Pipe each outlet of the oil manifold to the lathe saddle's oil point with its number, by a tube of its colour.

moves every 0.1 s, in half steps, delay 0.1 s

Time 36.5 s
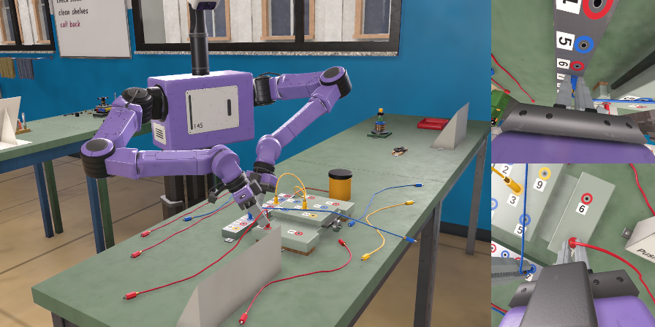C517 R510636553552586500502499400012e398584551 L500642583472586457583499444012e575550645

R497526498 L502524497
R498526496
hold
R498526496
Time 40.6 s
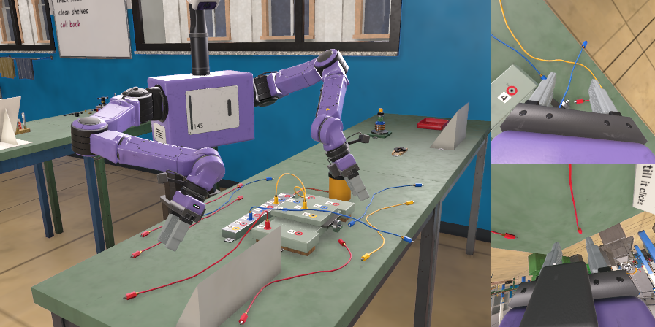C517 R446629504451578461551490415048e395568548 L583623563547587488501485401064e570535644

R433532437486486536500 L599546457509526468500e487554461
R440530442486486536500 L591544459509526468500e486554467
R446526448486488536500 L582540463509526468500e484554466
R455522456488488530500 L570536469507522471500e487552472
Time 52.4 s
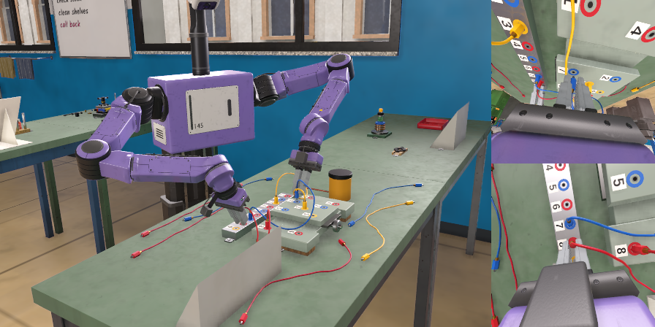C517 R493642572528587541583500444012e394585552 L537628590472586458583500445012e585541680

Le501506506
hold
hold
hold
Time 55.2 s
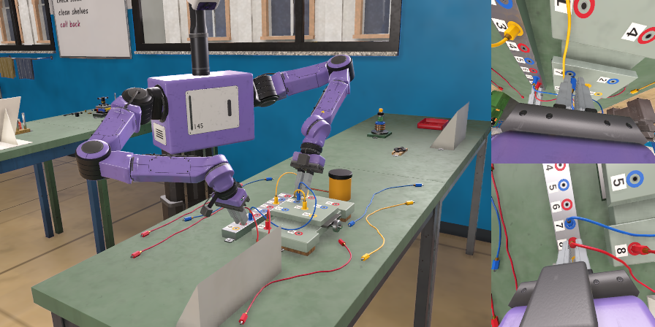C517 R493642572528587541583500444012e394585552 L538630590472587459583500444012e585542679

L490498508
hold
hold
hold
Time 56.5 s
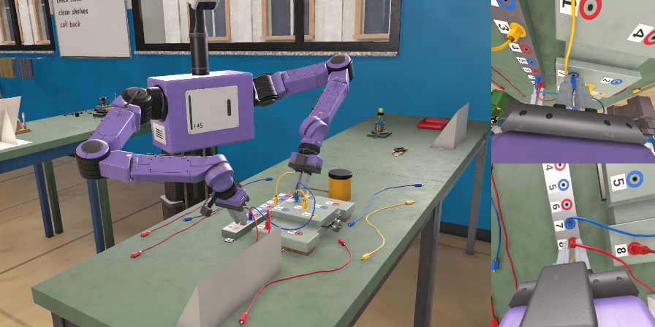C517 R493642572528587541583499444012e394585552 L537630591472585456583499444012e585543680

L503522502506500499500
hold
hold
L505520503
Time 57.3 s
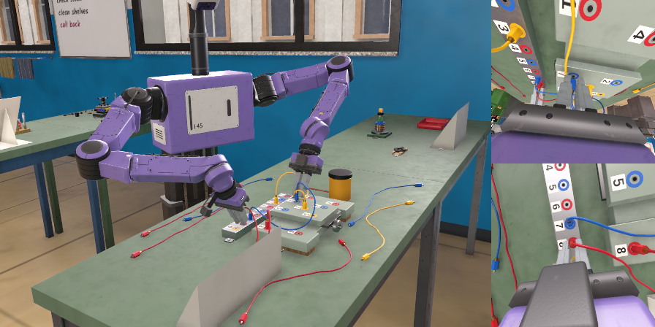C517 R493642572528587541583499444012e394585552 L537631591471585456583499444012e585543681

L503520502
L503524499
L503526499
L503528499
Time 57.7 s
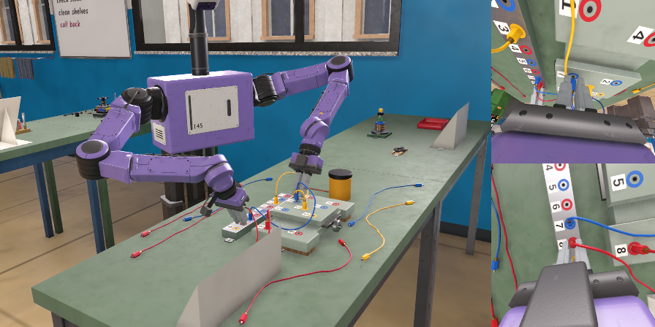C517 R493642572528587541583499444012e394585552 L537631591471585456583499444012e585543680

hold
hold
L504524501
hold
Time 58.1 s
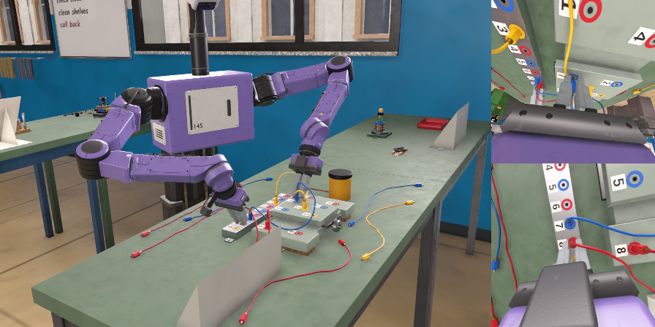C517 R493642572528587541583499444012e394585552 L537631591471585456583499444012e585543680

hold
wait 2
L504524501
L504526501
L504528501
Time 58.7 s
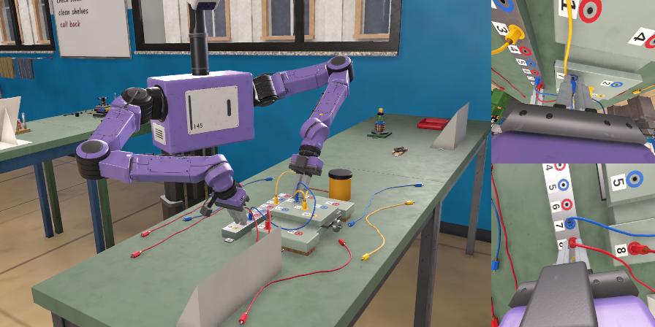C517 R493642572528587541583499444012e394585552 L537632591471585456583500444012e585543680

L504528501
hold
L504526501
hold
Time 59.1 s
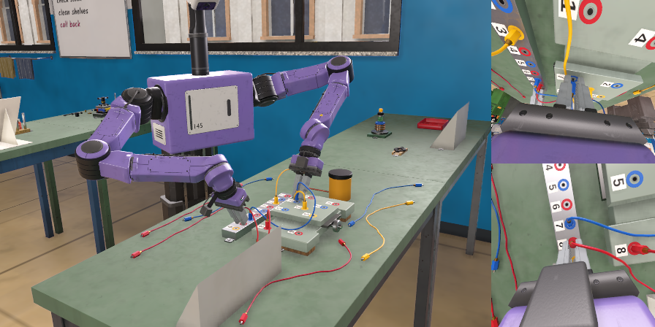C517 R493642572528587540583499444012e394585552 L537632591471585456583500444012e585544679

hold
L503514499
L502502501
L500500500
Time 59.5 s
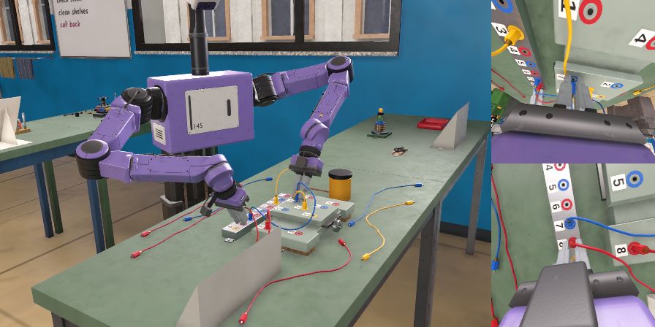C517 R493642572528587541583499444012e394585552 L537632591471585456583500444012e585543679

hold
hold
L500498500502512497500
L500496500505524496500
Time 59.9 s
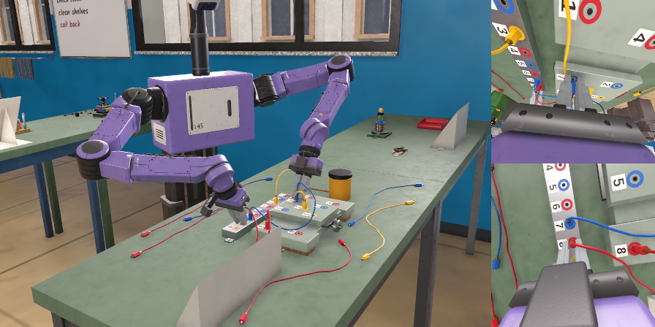C517 R493642572528587541583500444012e394585552 L537632591472586458583500444012e585542678

L503496499506534494500
L503498499507536493500
L502500501507538493500e501512484
L500500500506536494500
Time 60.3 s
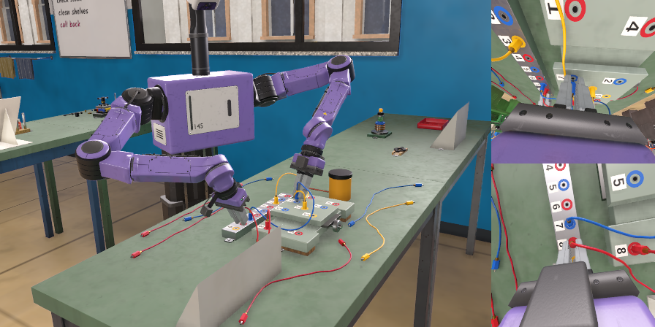C517 R493642572528587541583500444012e394585552 L537632591468589467572499430012e585543676

L500504500504524498500
L500506500
L500510500
L500512500
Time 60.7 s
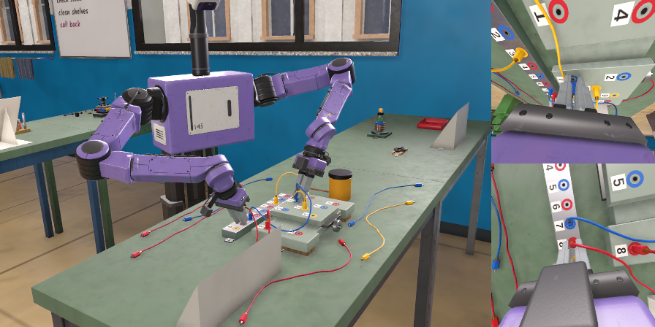C517 R493642572528587541583500444012e394585552 L537632591465590475559500419012e585544674

hold
L500510500501500498500
hold
hold
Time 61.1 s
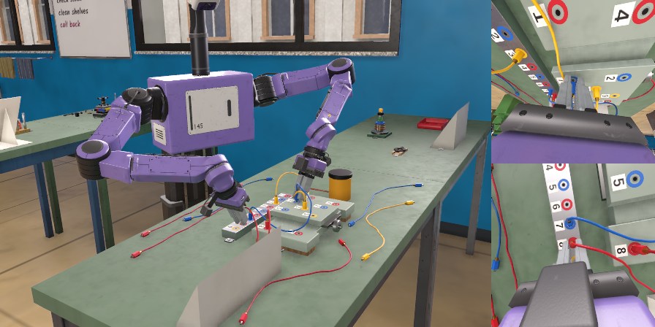C517 R493642572528587541583500444012e394585552 L537632590465590474559500419012e585545674

L503508502
L505506503
L505506503
L503506502
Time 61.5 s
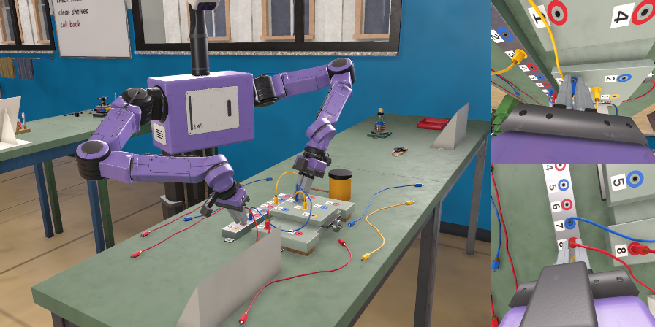C517 R493642572528587541583500444012e394585552 L538633591465590475559500419012e585545674

L502508501
hold
hold
L500512500
L502514501
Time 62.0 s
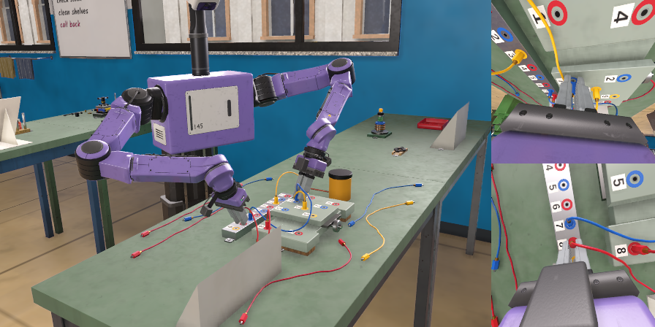C517 R493642572528587541583500444012e394585552 L538633591465590474559500419012e585545674

L502516501
L503518499
hold
hold
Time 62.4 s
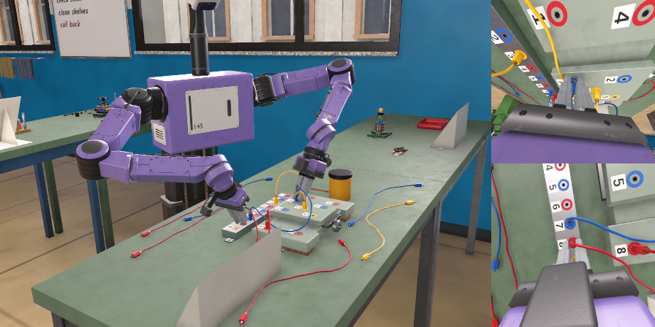C517 R493642572528587541583499444012e394585552 L538633591465590474559500419012e585545674

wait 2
L500508500501500498500
L500500500500500500510
L500498500500500500505
hold
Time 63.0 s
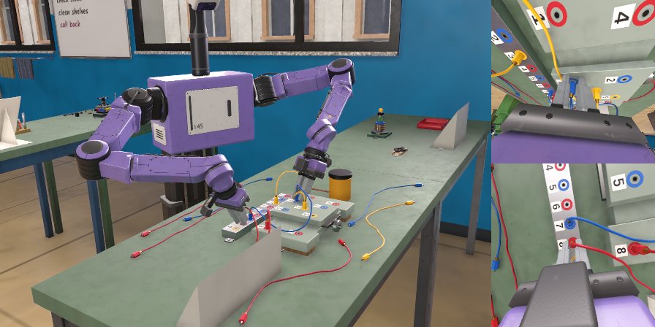C517 R493642572528587541583500444012e394585552 L538633591465590474558500419020e585545674

hold
hold
L497494498501500498500
L495486497
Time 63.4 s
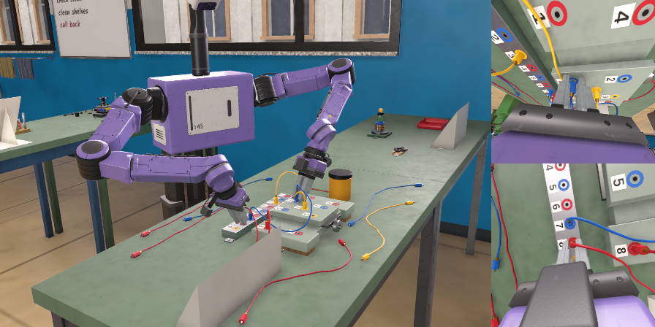C517 R493642572528587541583500444012e394585552 L537633591465590474559500419017e585545674

L495486497501500498500
hold
L498500499
hold
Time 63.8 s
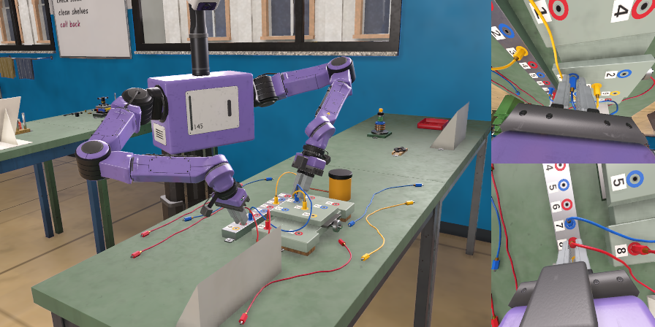C517 R493642572528587541583500444012e394585552 L537631590466591475559500419017e584543673

L500500500500498500483
L500500500
hold
hold
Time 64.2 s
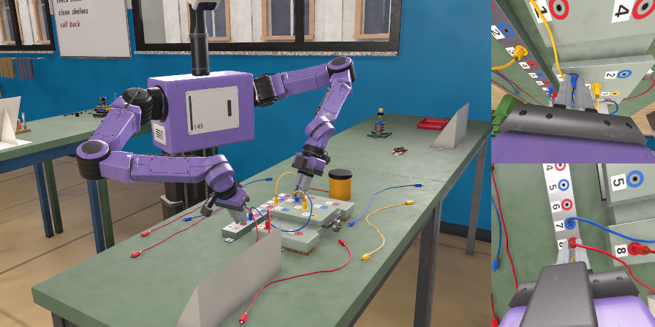C517 R493642572528587541583500444012e394585552 L537631590466591475559500419012e584543673

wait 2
L500502500500502500500
L500506500503502499500
L502518501
L504530501
L504532501
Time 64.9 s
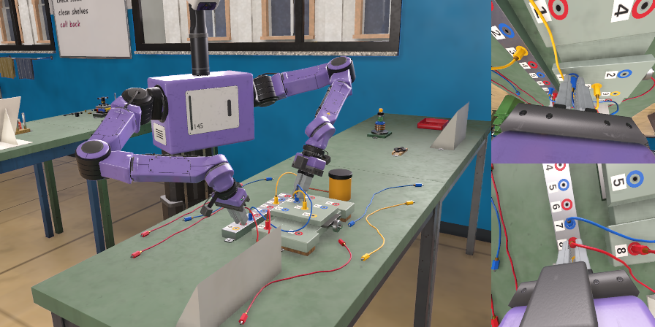C517 R493642572528587541583500444012e394585552 L537631590466591475558500419012e584543672

hold
hold
hold
hold
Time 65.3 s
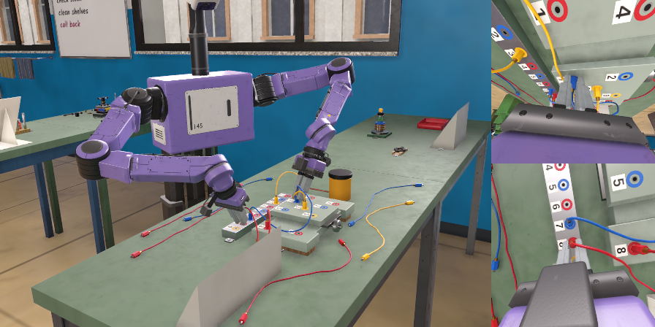C517 R493642572528587540583499444012e394585552 L537633590465590475558500419012e584544673

hold
L503510499
L500500500
L500498500
L500498500501500498500
hold
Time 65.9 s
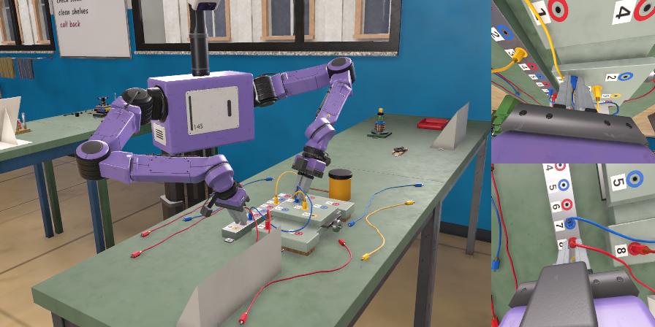C517 R493642572528587541583500444012e394585552 L537633590466591476559501419012e584544672

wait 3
L501496498
hold
hold
R500500500500500500515 L501496498500500500515
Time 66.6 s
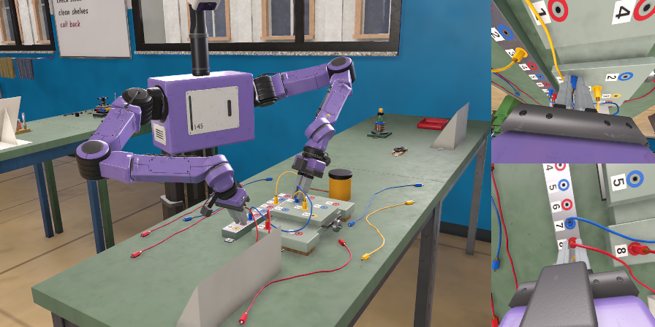C517 R493642572528587541583500444012e394585552 L537633590466591476558501419012e584543672

hold
hold
L501500503
R498498499 L501498503
